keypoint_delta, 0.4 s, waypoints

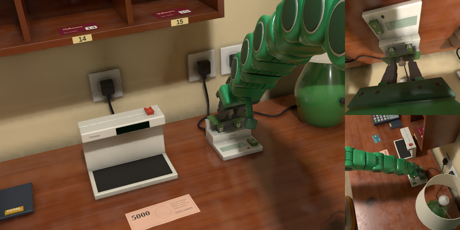R 102 529 978, -20 76 61, -95 0 -31, 32. Camera 619, -4 48 88, 100 8 0

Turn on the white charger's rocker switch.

R512487470489512480520512489
